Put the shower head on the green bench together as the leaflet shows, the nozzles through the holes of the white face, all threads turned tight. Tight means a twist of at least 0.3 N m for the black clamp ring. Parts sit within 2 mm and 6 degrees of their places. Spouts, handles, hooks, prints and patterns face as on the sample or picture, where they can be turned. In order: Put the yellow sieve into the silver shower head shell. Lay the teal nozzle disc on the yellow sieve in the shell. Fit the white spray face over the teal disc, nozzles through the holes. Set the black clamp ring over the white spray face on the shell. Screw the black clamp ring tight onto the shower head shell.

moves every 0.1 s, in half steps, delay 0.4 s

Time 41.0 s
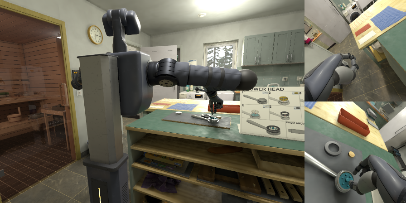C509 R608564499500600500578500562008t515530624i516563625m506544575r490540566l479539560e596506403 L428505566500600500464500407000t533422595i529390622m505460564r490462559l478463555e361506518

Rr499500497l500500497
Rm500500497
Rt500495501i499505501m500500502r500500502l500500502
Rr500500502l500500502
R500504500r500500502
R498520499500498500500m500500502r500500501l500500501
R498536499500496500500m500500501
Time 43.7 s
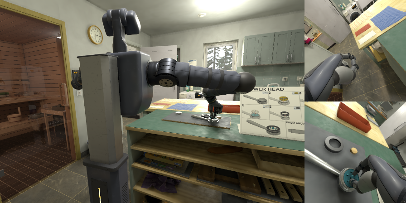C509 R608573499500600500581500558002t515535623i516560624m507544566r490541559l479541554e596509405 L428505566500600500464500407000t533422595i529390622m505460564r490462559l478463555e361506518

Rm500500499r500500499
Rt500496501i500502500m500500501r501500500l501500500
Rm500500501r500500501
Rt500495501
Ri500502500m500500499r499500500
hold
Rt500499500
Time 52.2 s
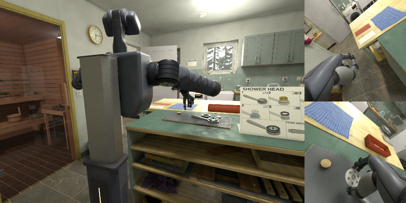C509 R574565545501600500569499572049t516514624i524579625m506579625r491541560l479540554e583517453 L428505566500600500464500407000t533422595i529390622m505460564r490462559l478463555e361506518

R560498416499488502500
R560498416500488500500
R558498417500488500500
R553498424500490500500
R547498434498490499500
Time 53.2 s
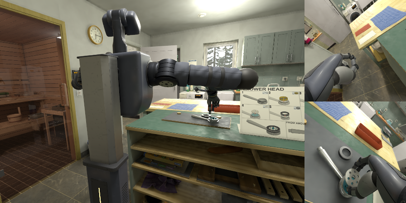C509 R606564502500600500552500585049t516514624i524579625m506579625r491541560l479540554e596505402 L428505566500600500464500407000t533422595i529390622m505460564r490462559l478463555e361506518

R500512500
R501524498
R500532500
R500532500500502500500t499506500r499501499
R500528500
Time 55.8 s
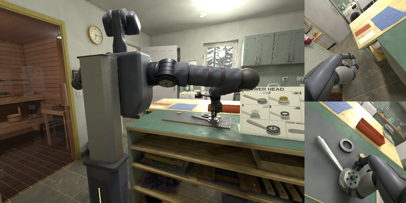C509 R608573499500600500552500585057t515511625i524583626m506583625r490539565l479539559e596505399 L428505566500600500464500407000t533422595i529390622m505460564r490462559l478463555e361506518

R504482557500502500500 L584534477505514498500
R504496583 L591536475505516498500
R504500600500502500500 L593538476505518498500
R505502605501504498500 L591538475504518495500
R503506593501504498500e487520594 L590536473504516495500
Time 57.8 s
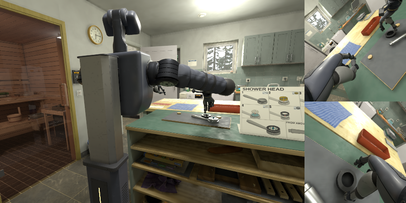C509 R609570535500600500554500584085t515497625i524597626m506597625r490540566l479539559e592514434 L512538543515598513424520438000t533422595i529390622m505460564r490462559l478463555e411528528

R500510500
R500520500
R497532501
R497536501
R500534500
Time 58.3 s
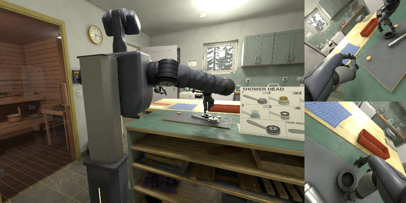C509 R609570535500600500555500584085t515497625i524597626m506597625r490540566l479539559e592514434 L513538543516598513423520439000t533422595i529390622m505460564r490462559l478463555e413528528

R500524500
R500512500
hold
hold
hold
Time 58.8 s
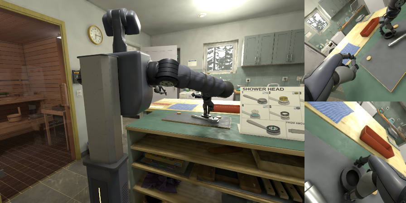C509 R609578535500600500554500584085t515497625i524597626m506597625r490540566l479539559e591517435 L513538543516598513423520439000t533422595i529390622m505460564r490462559l478463555e413528528

Rt500507500i500492500m500492500
Rt500511500i500489500m500488500
Rt500510500i500489500m500488500
Rt500504500i500501500m500495500
Rt501506500i499499500m500498499
Rt501516500i499494500m500495499r500500497l501500497
Rt501522499i499489500m500490499 L500500500
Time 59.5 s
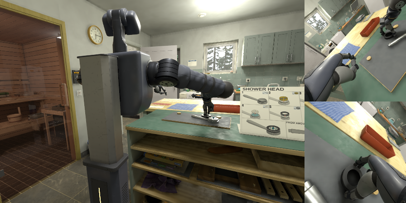C509 R609579535500600500554500584071t515503625i524590626m506590625r490540566l479539559e591518435 L513538543516598513423520439000t533422595i529390622m505460564r490462559l478463555e413528528

Rr500500497
R500492500t500522499i499488500m500487499r500500497l501500497 L507504498501502498500
R500478500 L519510495501504498500
R498460499t500522498r500500497l500500498 L537518488501508496500
R499442497t501523498m500489498r500501497l500500498 L558528482504512495500
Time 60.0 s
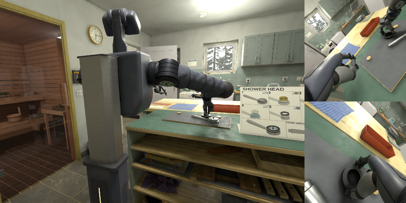C509 R609579535500600500554500584068t515505625i524588626m506588625r490540563l479539557e591518435 L513538543516598513423520439000t533422595i529390622m505460564r490462559l478463555e413528528

R500438489500498500500 L575536478504516495500
R499448476500494500500r500501498l500501498 L583540474505518493500e551514485
R499466457500488500500 L585540475505518493500
R499480437500480500500 L585542475503520493500
R497490419500476500500r499501499l500501499 L585542473504520491500
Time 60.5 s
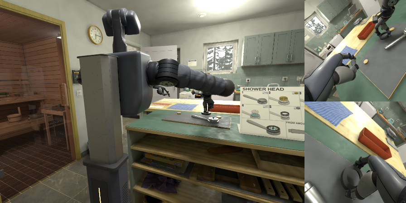C509 R609571535500600500555500584067t515505625i524588626m506587625r490540559l479539554e592515434 L522542540519597513420523444000t533422595i529390622m505460564r490462559l478463555e418531526

R496494406499472502500 L587542474504518491500
R494496403499472502500 L585544475503518493500
R496496411499474502500r500502499l500501499 L582550476503514493500e558492477
R496498428499478502500 L573558479502510494500e555478485
R497498452500484500500 L560560483e553476486
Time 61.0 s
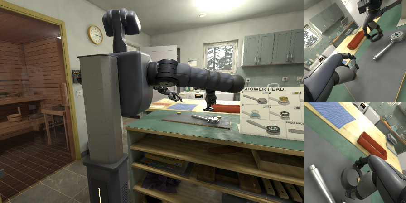C509 R609563522501600500543499590067t515505625i524588626m506587625r490541557l478540552e596509419 L545554534527595512413530460000t533422595i529390622m505460564r490462559l478463555e433534521

R497500473500490500500 L545558489e543482484
L526554495e528490487
R501500498499500502500 L510548497e516496491
L502542501e507502492
L499534502e505508491
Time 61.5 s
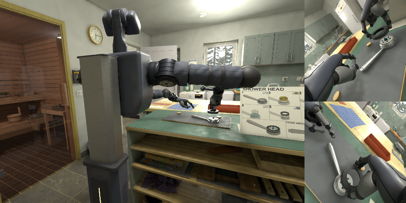C509 R608562500501600500522500598067t515505625i524588626m506587625r490543556l478542551e596502398 L566568528532594511411534471000t533422595i529390622m505460564r490462559l478463555e448532516

L498528499e503510493
L498516499
L498510499
Li500503501
hold
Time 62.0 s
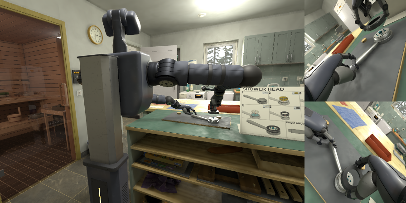C509 R608562499500600500520500598067t515505625i524588626m506587625r490543556l478542551e596502397 L570581527533594511411535470000t533422595i529390622m505460564r490462559l478463555e453531513

Li500505502
L499506502
R500502500 Li501505502
R502516501 Li501506502
R502534501
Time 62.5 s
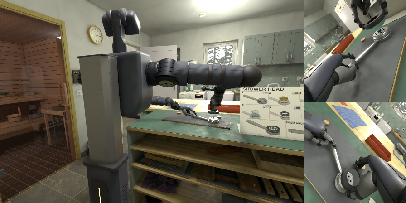C509 R608562499500600500520500598067t515505625i524588626m506587625r490543556l478542551e596502397 L570582527534593511411536471000t533422595i528388620m505460564r490462559l478463555e453532512

R502546501 Li500506502
R503548499 Li500507502
R503538499 Li500507503
R500526500
R500514500 Li500507503
R502506501
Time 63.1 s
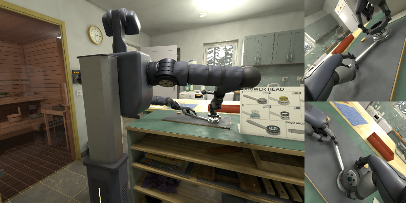C509 R608569499500600500520500598067t515505625i524588626m506587625r490543556l478542551e596503398 L570582527534593511411536471000t533422595i529389620m505460564r490462559l478463555e453532512

Li500508502
hold
R502504501500504500500 Li500508503
R500504500498522499500 Li500508503
R500504500498546499500
R500504500500566500500
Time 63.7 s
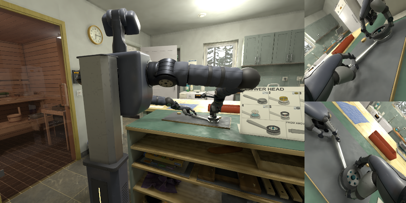C509 R608574499500600500520500598067t515505624i524588626m506587625r490543556l478542551e596505399 L570582527534593511412536471000t533422595i529389621m505460564r490462559l478463555e453532512

R502504501500578500500 Li500509503
R502504501500588500500
R502504501500600500500
R502504501498608499500
R504504501498610499500
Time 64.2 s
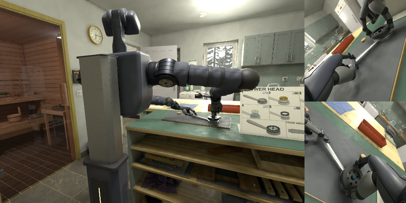C509 R608574499500600500555500584067t514505624i524588626m506587625r490543556l478542551e596505399 L570582527534593511412536471000t533422595i529389621m505460564r490462559l478463555e453532512

R504504501498610499500 Li500510503
R502504501498610499500
R500504500497610501500e481506598
R499504502497610501500e485476595
R502504501498610499500e483466588
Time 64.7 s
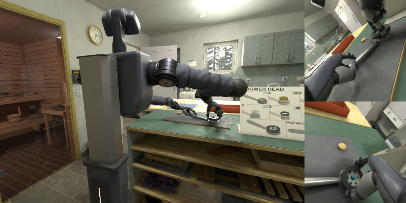C509 R608574499500600501600500505067t514505624i524587626m506587625r490543556l478542551e595515415 L570582527534593511412536470000t533422595i529389621m505460564r490462559l478463555e453532512

R502504501498610499500e480464580
R502504501499610502500e479464571 Li499509503
R502504501499610502500e477466564
R502502501500600500500e480474552
R502502501500580500500t504523499i500490500m499489499e484482535
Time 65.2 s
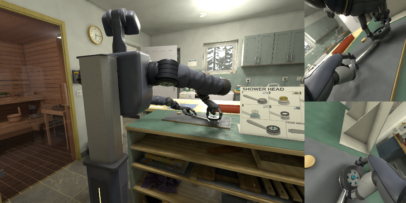C509 R608574499500600500556500417067t513505624i524587626m506587625r490543556l478542551e590515440 L570582527535593511412536470000t533422595i529390621m505460564r490462559l478463555e453532512

R502502501500552500500
R504502501500524500500
hold
hold
Rt503518500i499492500m500491499 Li499510503
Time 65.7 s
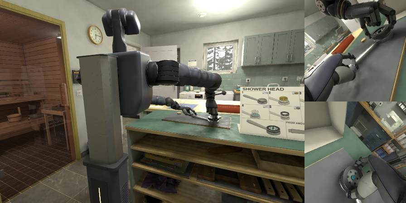C509 R608574499500600500474500404067t514505624i524587626m506587625r490543556l478542551e585507454 L570582527535593511412536471000t533422595i529390621m505460564r490462559l478463555e453532512

Rt501507500i500497500m500496500
Rt500499500i500501500m500501500
R502502501500496500500t500498500i500502500m500502500 Li500510503
R502502501500478500500t500497500i500503500m500503500
R502502501500456500500t500496500i500504500m500504500
R502500501500430500500t501496500i500505500m500506500r500500503l500499501
R500500500500408500500r500498506l501498505e521470467
R500498500500400500500r500496505l501498504 Li499509503
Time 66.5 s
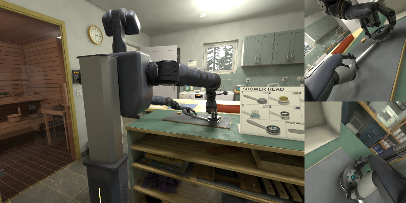C509 R608574499500600500471500404072t514503624i524590626m506589625r490543556l478542551e584507455 L570582527535593511412536471000t533422595i529390621m505460564r490462559l478463555e453532512

R500498500500400500500r500498505l501499506
R500500500499400502500m501500500r500501503
R500502500499400502500r500501503l500500504
R500500500500402500500r500500502
R500500500500402500500
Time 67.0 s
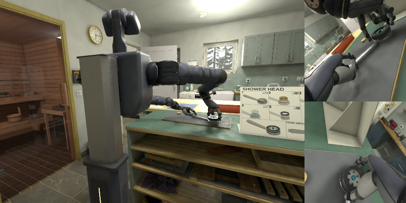C509 R608574499501600500546500411082t514498624i524595626m506596625r490540561l478540555e589501448 L570582527535593511412536471000t533422595i529390621m505460564r490462559l478463555e453532512

R499500502500400500500r500499501 Li500509503
R500500500502400501500 L497510501
R500500500501400503500
R500500500499400502500
R502500501500404500500e499496425
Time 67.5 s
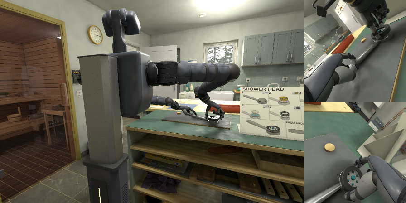C509 R608574499500600500599500485082t515498624i524595626m507596625r490541565l478540559e595497431 L570582527535593511412536471000t533422595i529390621m505460564r490462559l478463555e453532512

R502500501502408501500
R502500501502422501500
R504500501502442501500 Li499508503
R504500501501466503500
hold
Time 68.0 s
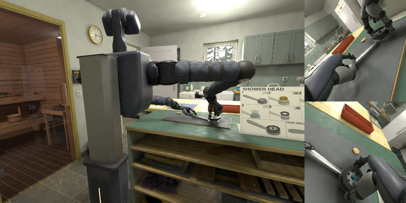C509 R608574499500600499571500571082t515498624i524595626m507596625r490540566l478540560e597496408 L570582527535593511412536471000t533422595i529391622m505460564r490462559l478463555e453532512

R502502501500498500500
hold
Rt500503500i500499500m500497500 Li500508502
Rt500511500i500490500m500489500
R502500501500502500500t500512500i500489500m500488500
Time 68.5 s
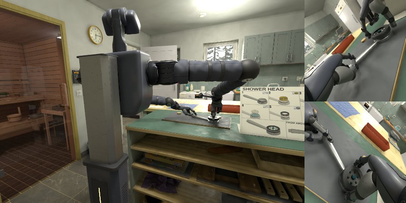C509 R608573499500600500540500592082t515498624i524595626m507596625r490540566l478540560e597495402 L570582527535593511412536471000t533422595i529390622m505460564r490462559l478463555e453532512

R502500501500520500500t500512500i500490500m500488500
R500502500500540500500t500506501i499500500m500498500
R500502500500564500500t501515500i499497500m499495499r500500497l501500498
R500500500500586500500t502523499i498492500m499491498
R501502503500600500500t502523498i499490500m499489498r500500497l501500497
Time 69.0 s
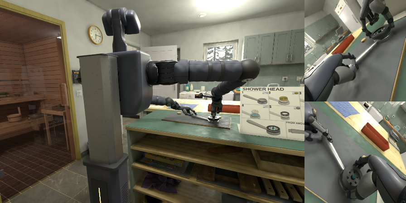C509 R608574499500600500542500591069t515504624i525588626m507588625r490540566l478540560e597496402 L570582527535593511412536471000t533422595i529390621m505460564r490462559l478463555e453532512

R503500503500604500500t502523498i499489500m500488498r500500497
R503500503498604499500l500500498
R502500501498604499500m500488499r500500497l500500498e490506599
R500500500498604499500l500500498e484500597
R502500501500604500500r500501497l500501498
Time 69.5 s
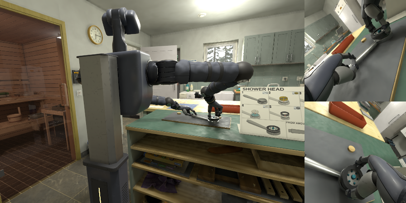C509 R608574499500600501592500540067t514506625i524589626m506588625r490540563l479540557e597497411 L570582527535593511412536471000t533422595i529390621m505460564r490462559l478463555e453532512

R502500501500604500500
R502500501499604502500r500501498l500501498 Li499509503
R502500501499604502500e474514563
R503500499500604500500
R503500499500604500500r499501499l500501499
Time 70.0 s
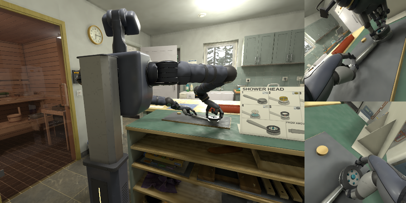C509 R608574499500600501584500447067t515506625i524588626m507588625r490540559l479540554e594499435 L570582527535593511412536471000t533422595i529390621m505460564r490462559l478463555e453532512

R503500499500602500500
R503500499500588500500
R503500499500566500500r500502499
R503500499500540500500
hold
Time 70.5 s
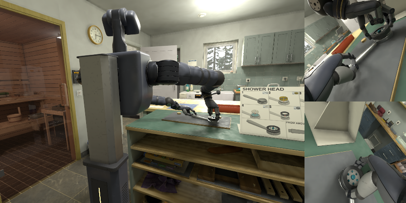C509 R608574499500600500503500400067t514505624i524588626m506588625r490542557l478542552e587504451 L570582527535593511412536471000t533422595i529390621m505460564r490462559l478463555e453532512

hold
Rt503521499i499491500m500490499 Li499509504
Rt501509500i499496500m500495500
Rt500499500i500501500m500501500
R502500501500494500500t500498500i500502500m500502500 Li499510503
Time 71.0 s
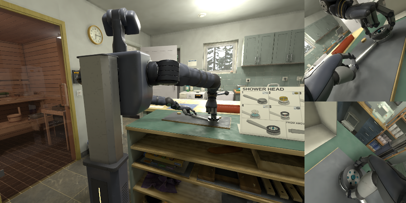C509 R608574499500600500461500408067t514506624i524588626m506588625r490543556l478542551e584507456 L570582527535593511412536471000t533422595i529390621m505460564r490462559l478463555e453532512

R502500501500476500500t500498500i500503500m500503500 Li499511503
R500500500500456500500t500497500i500504500m500504500
R500500500500428500500t500495500i500504500m500505500r500499502l500499501e516476480 Li500509502
R502500501500408500500t501496500i500503500r500498506l501498505 Li500507502
R500500500500400500500t501498500i500502500r500499504l500499503
R499500502500398500500t501500500r500499506l501499505
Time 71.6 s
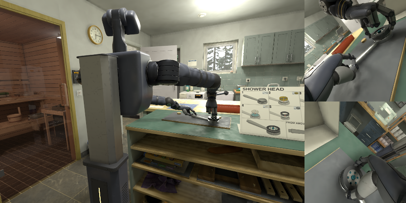C509 R608574499500600500468500405073t514502624i524590626m506590626r490543556l478542551e584507455 L570582527535593511412537471000t533422595i528391622m505460564r490462559l478463555e453532512

R500502500499398502500r500499505l501499504
R500502500499398502500r500498503
R500500500500398500500r500500502
R499500502500398500500r500500501l500500501
R499502502500398500500
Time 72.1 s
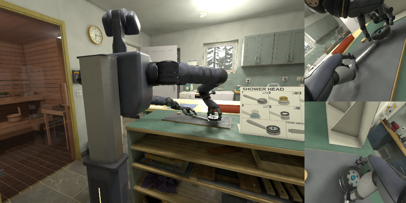C509 R608574499501600500549500413082t515498624i524595626m506595626r490542561l478540556e590500446 L570582527535593511412536471000t533422595i529390621m505460564r490462559l478463555e453532512

R500502500500398500500
R500500500501398503500e512492408 Li500509502
R502500501501398503500
R502500501502402501500
R503502499500406500500
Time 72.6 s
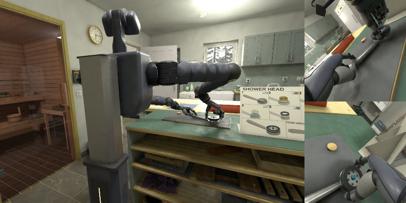C509 R608574499500600500600500491082t515498624i524595626m506595626r490540565l479539559e596496427 L570582527535593511412536471000t533422595i529390621m505460564r490462559l478463555e453532512

R502502501500420500500 Li499509503
R504500501502440501500 Li499510503
R504500501502466501500
R502500501502488501500
hold
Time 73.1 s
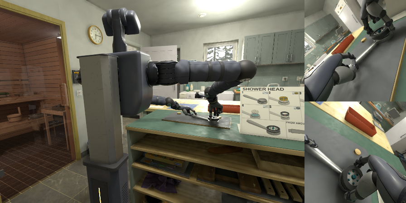C509 R608574499500600499565500576082t515498624i524595626m506595626r490540566l479539559e597496405 L570582527535593511412536471000t533422595i529390621m505460564r490462559l478463555e453532512

Li499510504
Rt500503500i500499500m500498500 Li499511504
Rt500511500i500490500m500489500 Li500510504
R502500501499502502500t500512500i500489500m500488500
R502502501497518501500t500512500i500490500m500488500
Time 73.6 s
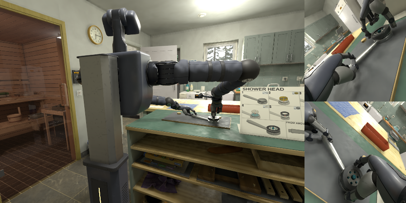C509 R608574499500600501541499591082t515498624i524595626m506595626r490540566l479539559e597496402 L570582527535593511412536471000t533422595i529390621m505460564r490462559l478463555e453532512

R502502501498540499500t500505500i499500500m500498499 Li500509503
R500500500500566500500t501514500i499497500m500495499r500500498l500500498 Li499508502
R500500500500588500500t502523499i499492500m500491498r500500497l501500497
R501502503500600500500i499490500m499489499r500500497
R503502503500604500500t501523498i499488500m499487498r500500497l501501497
R501500503498604499500i499489500r500500497 Li500509503
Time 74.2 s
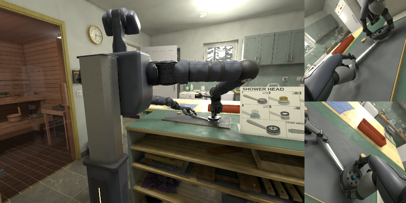C509 R608574499500600500553500584069t515504624i524588626m507588626r490540566l479539559e597496403 L570582527535593511412537471000t533422595i529390622m505460564r490462559l478463555e453532512

R502500501498606499500l500500498e490502599
R502500501498606499500r500500497l500500498
R502500501498606499500e479504588
R502500501499606502500t502524498r500501497l500501498
R502500501499604502500 Li499509503
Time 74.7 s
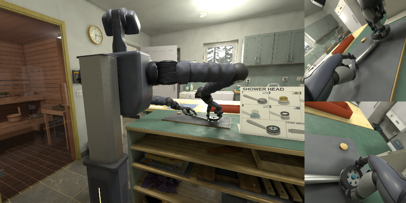C509 R608574499500600501599500511067t515506624i524588626m506588625r490540561l479540555e597498421 L570582527535593511412536471000t533422595i529390621m505460564r490462559l478463555e453532512

R502500501500604500500
R502500501500606500500r499501499l500501499 Li499509503
R502500501500604500500e474516550
R502500501500604500500
R500500500500588500500m500488499r500502499 Li499509503
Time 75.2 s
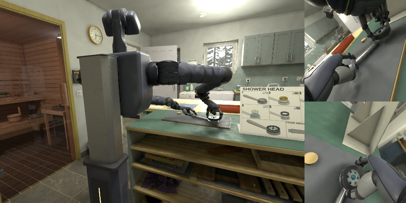C509 R608574499500600500564500423067t514505624i524588626m506588625r490541557l478541552e591500443 L570582527535593511412536471000t533422595i529390621m505460564r490462559l478463555e453532512

R501500498500566500500
R503500499502540501500
hold
R502500501500502500500
hold
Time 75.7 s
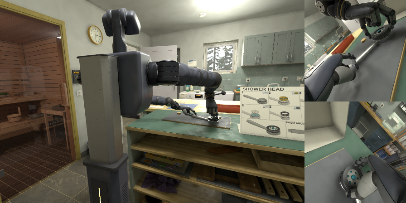C509 R608574499500600499475500403067t515506624i524588626m506588625r490542556l478542551e584506455 L570582527535593511412536471000t533422595i529390621m505460564r490462559l478463555e453532512

hold
hold
hold
Li499509502
R504500501
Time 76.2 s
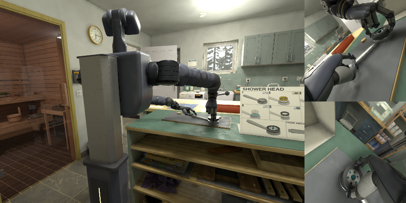C509 R608574499500600500458500409067t514506624i524588626m506588625r490543556l478542551e584507456 L570582527535593511412536471000t533422595i529390621m505460564r490462559l478463555e453532512

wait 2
Rt503521499i499490500m500489499 Li499510503
Rt501509500i499496500m500495500
R502500501500498500500t500499500i500501500m500501500 Li499511504
R502500501500494500500t500498500i500502500m500502500
R500500500500478500500t500497500i500503500m500503500
R500500500500456500500t500497500i500503500m500504500 Li499510503
R499500502500428500500t500494500i500504500m500504500r500499502l500499501
R500500500500406500500t501496500r500498506l500500503 Li499509503
